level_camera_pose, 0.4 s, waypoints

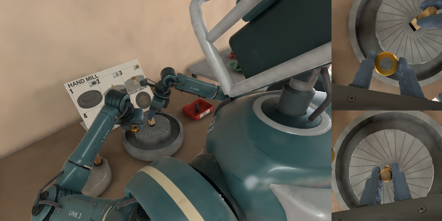R -96 482 624, -44 90 5, 12 0 99, 17. L -154 471 540, 4 90 44, 100 0 -9, 34. Base. Camera 624, -3 59 81, 100 6 0
R476621406456590505512500599017 L462618385504590544600500491034 B500500500

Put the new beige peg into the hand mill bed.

R476622406456590505512500599001 L462618385504590544600500491000
